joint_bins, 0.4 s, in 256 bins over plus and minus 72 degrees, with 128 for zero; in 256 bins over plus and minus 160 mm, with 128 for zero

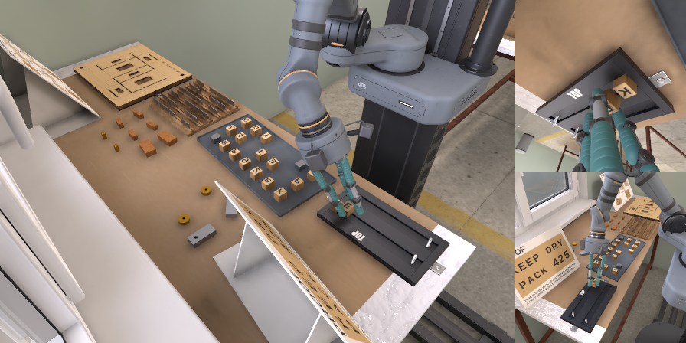R joints 31 -52 34 125 53 38 -44, 444 170 852, -12 47 -87, -7 -88 -47, 31. Torso joints 721. Base. Camera 948 442 1474, -48 -55 -69, -74 68 -3

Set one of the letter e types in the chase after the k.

129 127 130 128 129 127 126 51 128 128 128 128
